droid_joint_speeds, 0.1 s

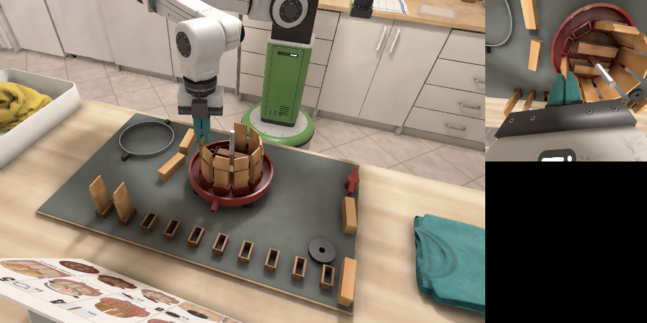R joints 71 98 -89 128 95 -84 42, 765 -112 156, 5 1 -100, -26 96 0, 7. Torso joints 383. Base. Camera 1292 97 614, -71 -15 -69, -24 97 5

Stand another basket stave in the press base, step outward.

[-0.12, 0.00, -0.07, -0.12, 0.03, -0.06, 0.00, 1.00, 0.000, 0.000, 0.000, 0.00]
